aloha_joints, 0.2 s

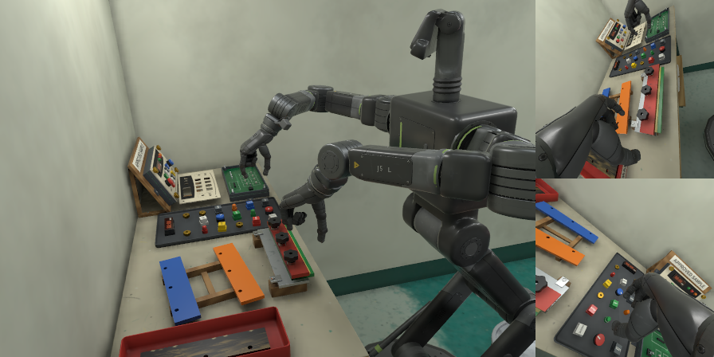R joints 94 71 -85 123 65 -74 56, 448 -291 173, 0 0 -100, 100 -2 0, 30, tips 15 16 124, 15 78 125, 6 44 75, -10 40 66, -21 39 59. L joints 116 53 -110 119 96 -46 12, 420 120 182, 0 0 -100, -59 81 0, 47, tips 15 -4 124, 15 -89 125, 6 -43 74, -10 -40 66, -21 -39 60. Torso joints 308. Base. Camera 653 870 637, -19 -90 -38, -97 23 -7
[2.029, 0.925, -1.923, 2.077, 1.669, -0.806, 0.208, 0.49, 0.015, -0.004, 0.124, 0.015, -0.089, 0.125, 0.006, -0.043, 0.074, -0.010, -0.040, 0.066, -0.021, -0.039, 0.060, 1.645, 1.248, -1.478, 2.146, 1.137, -1.291, 0.972, 0.31, 0.015, 0.016, 0.124, 0.015, 0.078, 0.125, 0.006, 0.044, 0.075, -0.010, 0.040, 0.066, -0.021, 0.039, 0.059, 0.308, 0.000, 0.000, 0.000]

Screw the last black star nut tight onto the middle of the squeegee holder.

done
